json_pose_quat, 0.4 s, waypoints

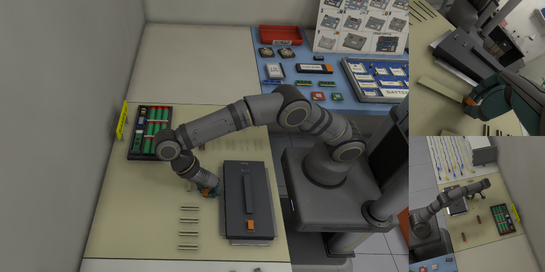R 459 132 814, 0 0 -100, -95 31 0, 12, tips 13 25 105, 20 49 106, 6 49 106. Base. Camera 494 549 1558, -3 -64 -76, -100 0 4
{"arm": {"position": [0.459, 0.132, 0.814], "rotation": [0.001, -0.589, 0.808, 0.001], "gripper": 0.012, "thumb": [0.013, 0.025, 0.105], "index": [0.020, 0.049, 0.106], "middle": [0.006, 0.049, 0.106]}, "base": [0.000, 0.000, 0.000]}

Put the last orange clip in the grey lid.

{"arm": {"position": [0.459, 0.131, 0.819], "gripper": 0.000, "thumb": [0.013, 0.036, 0.101], "index": [0.019, 0.045, 0.103], "middle": [0.005, 0.044, 0.104]}}
